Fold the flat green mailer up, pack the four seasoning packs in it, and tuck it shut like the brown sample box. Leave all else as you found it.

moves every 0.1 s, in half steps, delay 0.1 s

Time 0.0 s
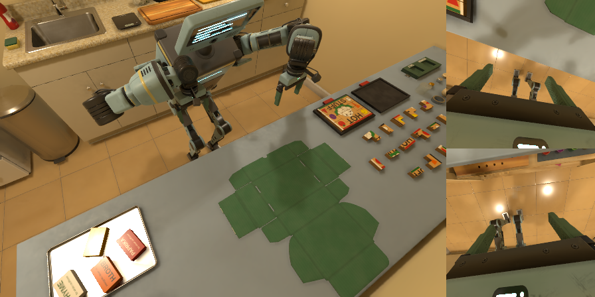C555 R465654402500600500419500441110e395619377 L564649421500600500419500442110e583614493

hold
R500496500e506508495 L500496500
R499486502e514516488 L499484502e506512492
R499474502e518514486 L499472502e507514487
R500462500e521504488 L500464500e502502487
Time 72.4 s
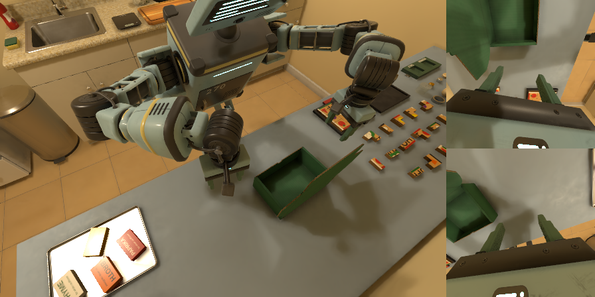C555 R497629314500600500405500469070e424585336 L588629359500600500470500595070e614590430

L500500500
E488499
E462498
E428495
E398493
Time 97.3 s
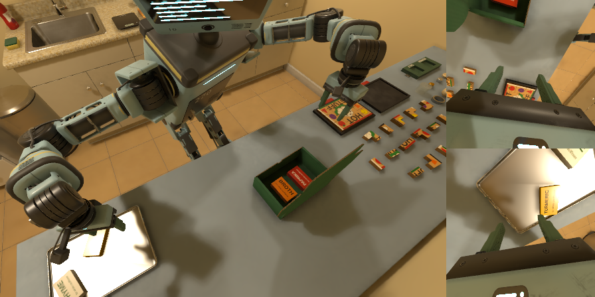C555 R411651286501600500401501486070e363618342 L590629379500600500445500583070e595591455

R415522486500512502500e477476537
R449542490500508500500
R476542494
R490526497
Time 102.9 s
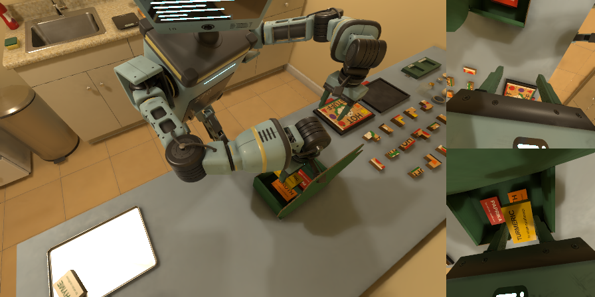C555 R553652331499600501417500444051e475607318 L590629379500600500445500583070e595590455

R575532543498500498500
R556556530
R531568512
R512564501
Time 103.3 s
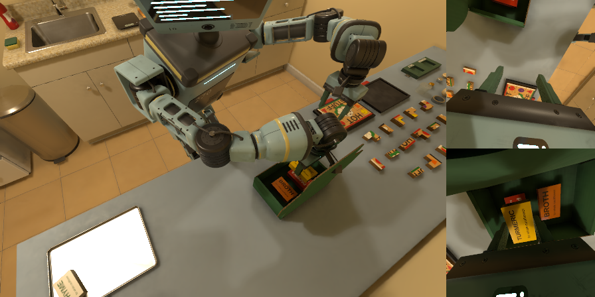C555 R568661340500600500417500444051e490610331 L590629379500600500445500583070e595591455

R502552496
R498534498e500512498
R498516500
hold
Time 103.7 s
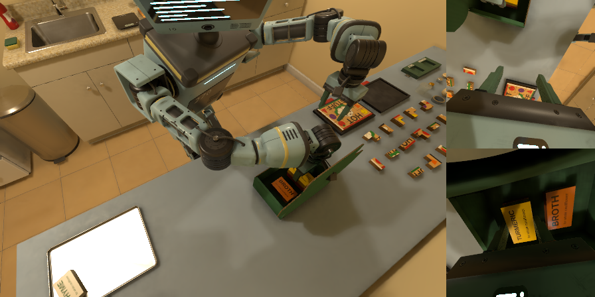C555 R568670340500600500417500444051e491616332 L590629379500600500445500583070e595591455

hold
R500506502500500500519
hold
hold
hold
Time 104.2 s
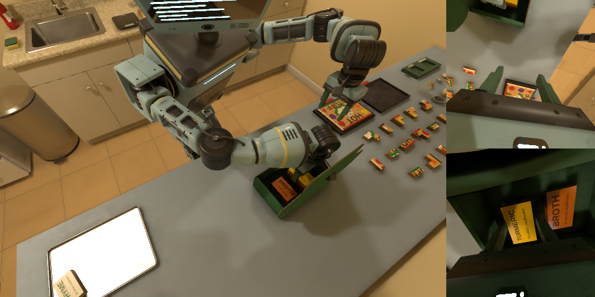C555 R568671340500600500417500444068e491616332 L590629379500600500445500583070e595591455

R498492498
R500464500
R498432500
R480416493
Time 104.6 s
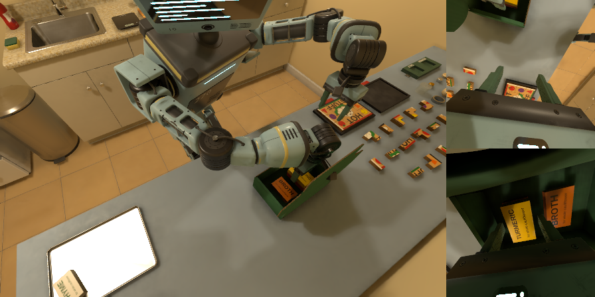C555 R568668340500600500417500444070e491615331 L590629379500600500445500583070e595591455

R459420483e462458467
R434450463e441472450
R413482448e420490438
R404496441
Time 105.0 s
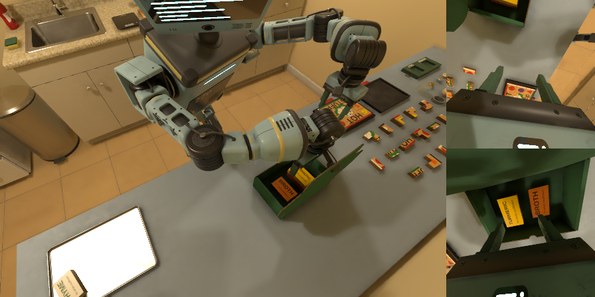C555 R560652336500600499417500444070e484607325 L590629379500600500445500583070e595591455

R406498443
R406498443502500502500
R406496441
R404498441e406498470
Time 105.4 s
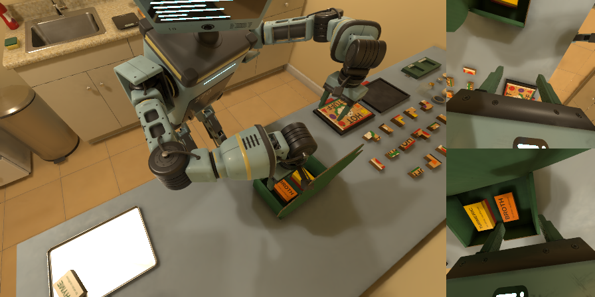C555 R539651323500600500417500444070e463608312 L590629379500600500445500583070e595591455

R404498441
R404496443
R406496445
R404498445500498500500
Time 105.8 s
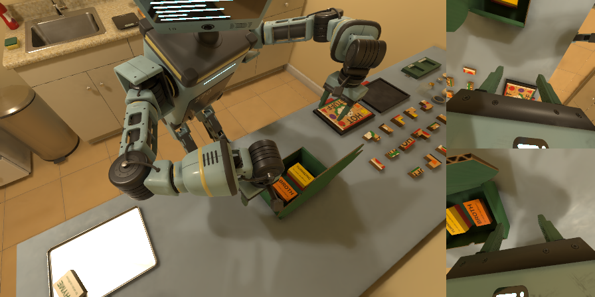C555 R518651310500600500417500444070e441608307 L590629379500600500445500583070e595591455

R401498447
R399498449500496500500e405496508
R399500451500494502500
R399500455500494502500
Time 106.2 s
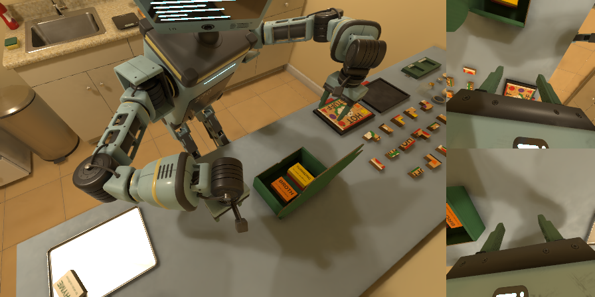C555 R496650298501600500418501442070e420609307 L590629379500600500445500583070e595591455

R397500457500494500500
R397500457500494500500
R397500457500494502500
R397500457500492502500
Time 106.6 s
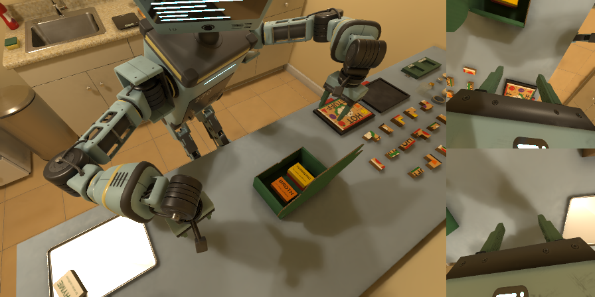C555 R474650288501600500421501439070e401611312 L590629379500600500445500583070e595591455

R397500457500492500500
R395500457500494500500
R397500459500494500500
R399500459500494502500
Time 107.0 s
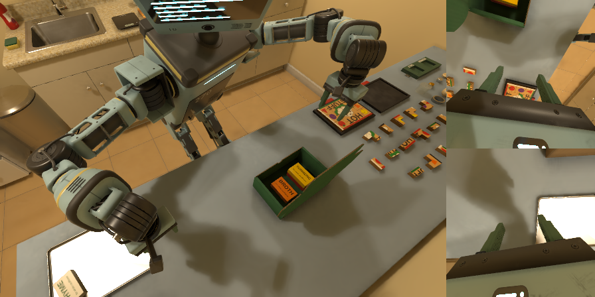C555 R451650279501600500425501434070e387612319 L590629379500600500445500583070e595591455

R399500457500492502500
R397500457500492500500
R395500459498494500500
R397500459498494502500
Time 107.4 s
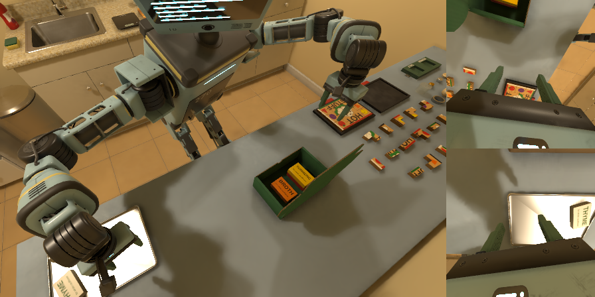C555 R428650269501600501428501430070e378612326 L590629379500600500445500583070e595591455

R399500457500494502500
R399500457500492500500
R397502459500492500500
R397506459498494502500
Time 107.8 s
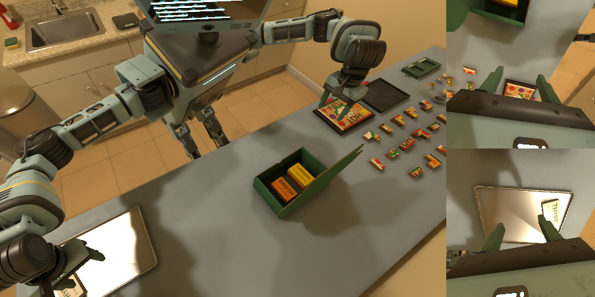C555 R406650260501600501432501427070e374611329 L590629379500600500445500583070e595591455

R405512459498494502500
R434532471
R463548483500498502500
R485536491500498502500
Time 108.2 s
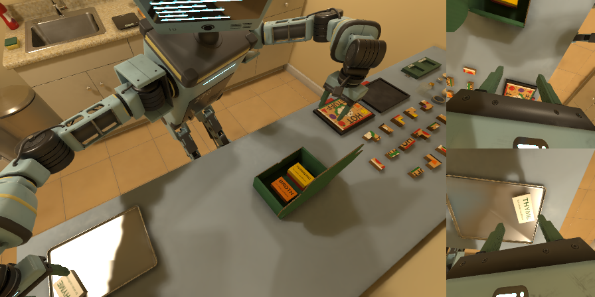C555 R386654252501600500435501424070e376611327 L590629379500600500445500583070e595591455

R496516496
R500506500
hold
hold
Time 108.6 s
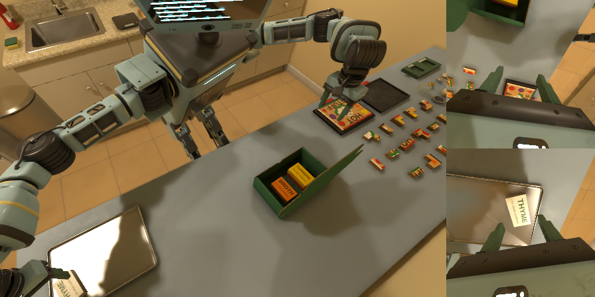C555 R384659251500600500436500423070e376612327 L590629379500600500445500583070e595591455

hold
R500526500500502500500
R498552500500504500500
R498560500
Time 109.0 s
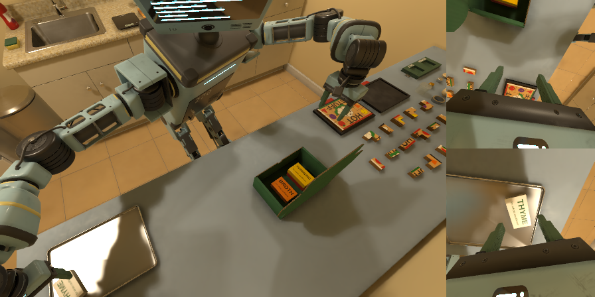C555 R384663251500600501435500424070e376612327 L590629379500600500445500583070e595591455

R498554498
R500544500498500500500
R500530500498500500479
R500518500
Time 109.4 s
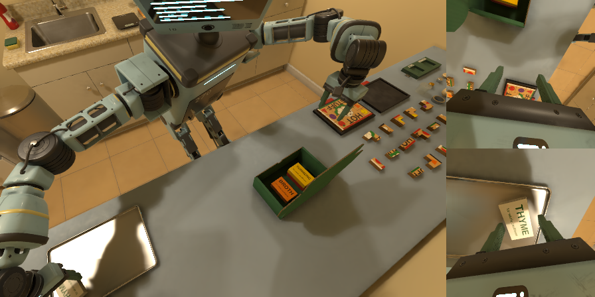C555 R384674251500600500434500425070e376613327 L590629379500600500445500583070e595591455

R502510500
R500504500
hold
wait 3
R500468500500500500497
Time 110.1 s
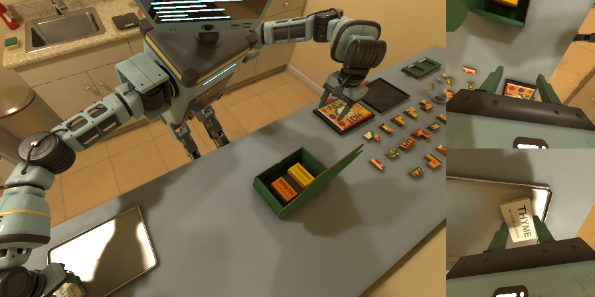C555 R384676251500600500434500425051e376613327 L590629379500600500445500583070e595591455

R502430500
R510406505
R521402509502502500500
R549422519502504500500
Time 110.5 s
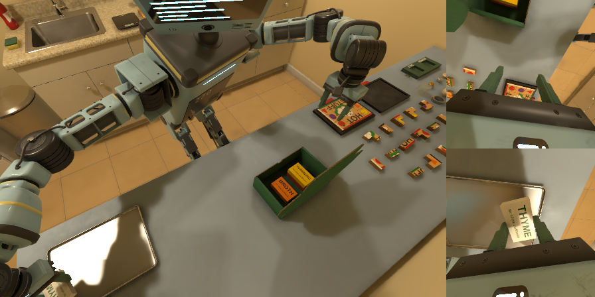C555 R385660251500600500434500425051e375612328 L590629379500600500445500583070e595591455

R578450529500504500500
R592474536500506500500
R597490541502506500500
R601500541502506498500
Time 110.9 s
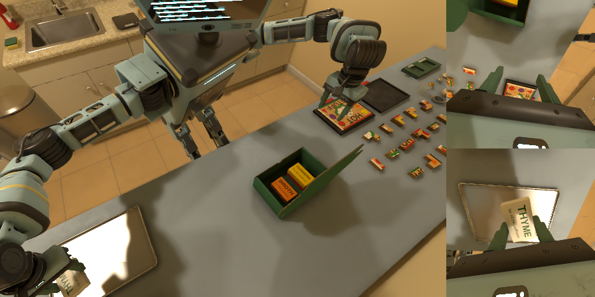C555 R402650258500600500431500427051e374611329 L590629379500600500445500583070e595591455

R599502541500506498500
R599502541500506498500
R601502541500506498500
R601500541502506500500
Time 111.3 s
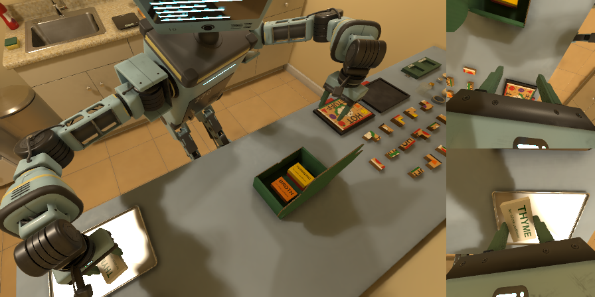C555 R423650268500600499428500431051e376611328 L590629379500600500445500583070e595591455

R599500541502506500500
R600500539500506498500
R601500541500506498500e542504469
R599500541502506500500e550502465
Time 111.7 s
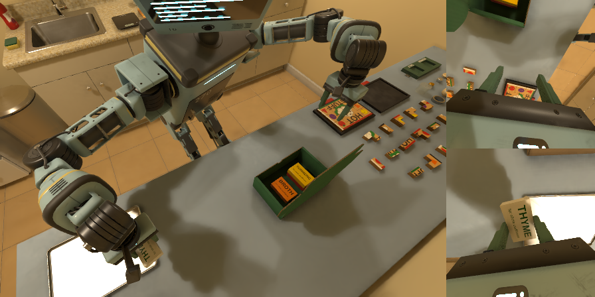C555 R445650277500600500425500434051e383613322 L590629379500600500445500583070e595591455

R599500541502506500500e556500466
R599500541500506500500
R599498541500506498500
R599500541500506498500
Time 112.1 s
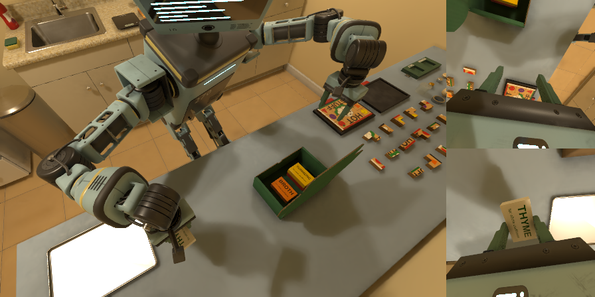C555 R467650286500600500422500438051e395613314 L590629379500600500445500583070e595591455

R599500541500506500500
R599500543500506500500
R599502543500506500500e583498482
R597502543
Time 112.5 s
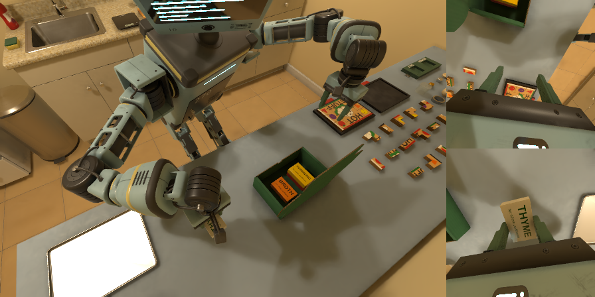C555 R489650295500600500419500442051e413614308 L590629379500600500445500583070e595591455

R597500545500504500500
R595502549
R595504551500502498500
R593504550e588496508
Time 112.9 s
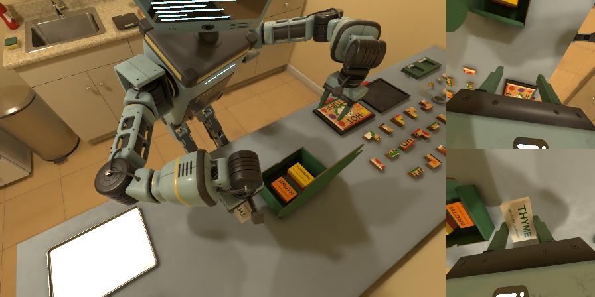C555 R510651305499600500417499444051e433614306 L590629379500600500445500583070e595591455

R593504552e589494512
R592504554e591496518
R591506554e589498524
R593500554
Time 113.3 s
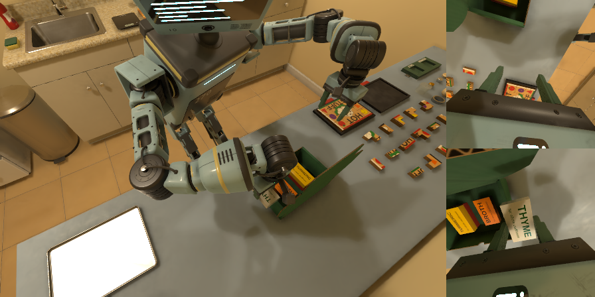C555 R531652317500600500417500444051e453614309 L590629379500600500445500583070e595591454

R589510552
R575536541
R554562526
R527568512
